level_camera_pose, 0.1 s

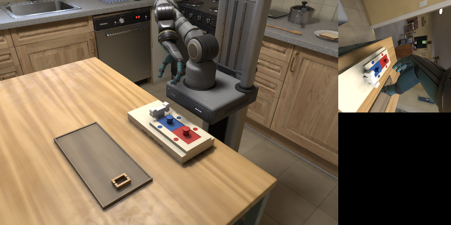R 4 397 784, -37 85 -37, 68 -2 -73, 54, tips 13 6 105, 18 72 105, 3 73 105. Base. Camera 565, 1 56 83, 100 -2 0
R501599446463585463568498427054t500500500i500500500m500500500 B500500500

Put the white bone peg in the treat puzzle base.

R501598447463586464569498427054
